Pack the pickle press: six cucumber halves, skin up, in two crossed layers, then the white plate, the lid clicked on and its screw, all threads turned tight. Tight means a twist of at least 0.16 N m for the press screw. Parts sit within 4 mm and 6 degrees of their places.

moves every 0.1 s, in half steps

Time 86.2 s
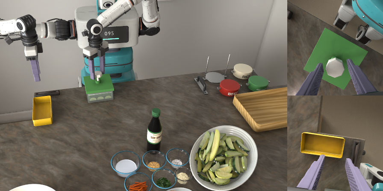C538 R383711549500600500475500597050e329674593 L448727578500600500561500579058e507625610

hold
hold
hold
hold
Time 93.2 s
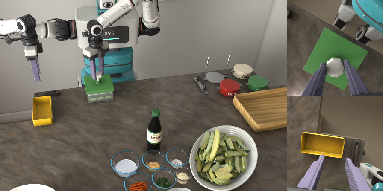C538 R383711549500600500475500597050e330674593 L448727578500600500561500579043e508625608

L500500500500540500492
L500500500500584500500
L500500500500606500500
L500500500500612500500
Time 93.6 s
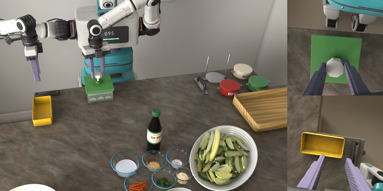C538 R383711549500600500475500597050e330674593 L449728578500600500593500536042e513630602

L500500500500614500500
L500500500502614500500e523536464
L500500500502612500500
L500500500500612500500
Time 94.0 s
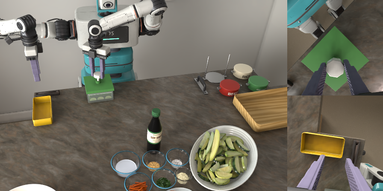C538 R383711549500600500475500597050e330674593 L449728578500600500588500452042e519638594

L500502500500614500500
L500502500500614500500e514536474
L498502500500612500500
L498502500500612500500
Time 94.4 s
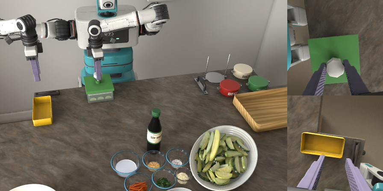C538 R383711549500600500475500597050e330674593 L449728578500600500520500402042e522646587

L500502500500614500500
L500502500500614500500e508534482
L500502500500612500500
L500502500500614500500
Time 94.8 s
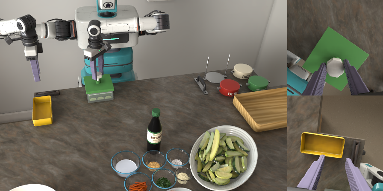C538 R383711549500600500475500597050e330674593 L449728578500600500438500422042e523654583

L500502500500614502500
L500502500500612500500e504528488
L500502500500612500500
L500502500500614500500
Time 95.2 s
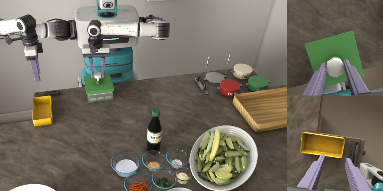C538 R383711549500600500475500597050e330674593 L448728578500600500400500497042e524662580

L500502500500614500500
L500502500500614500500e500522492
L500502500500614500500
L500502500500610500512
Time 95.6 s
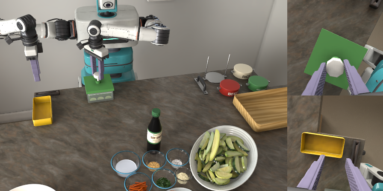C538 R383711549500600500475500597050e330674593 L448728578500600500434500575042e523667578

L500502500500574500500
L500502500500528500500
hold
L500502500500500500500
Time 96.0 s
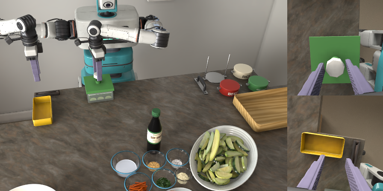C538 R383711549500600500475500597050e330674593 L448728578500600500462500593054e523670577

hold
L500500500500496500500
L500500500500460500500
L500500500500416500500
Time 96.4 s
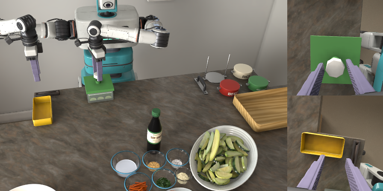C538 R383711549500600500475500597050e330674593 L448728578500600500451500587054e523669577

L500498500500392500500
L500500502500386500500e502470510
L500500500500386500500
L500500500500388502500
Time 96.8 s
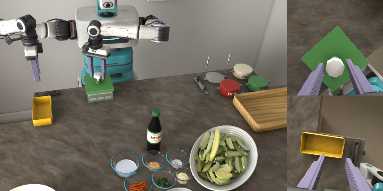C538 R383711549500600500475500597050e330674593 L448728578501600500402501521054e523663579

L500498500500388502500e502470512
L500500500502386500500
L500500500502386500500
L500500500500388500500e498464516
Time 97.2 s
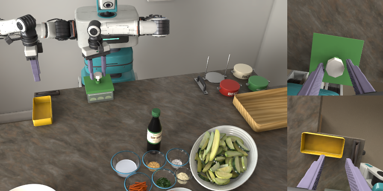C538 R383711549500600500475500597050e330674593 L448728578500600500421500438054e523657582

L500498500500388500500
L500498502500386500500
L500500500500386500500
L500500500500388500500e492462522
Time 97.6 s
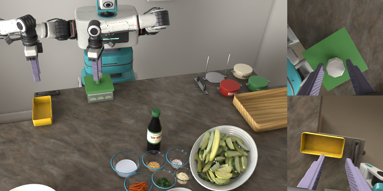C538 R383711549500600500475500597050e329674593 L449728578500600500497500400054e522649586

L500500500500388500500
L500500500500386500500
L498500500500386500500
L498500500500388500500e483458534
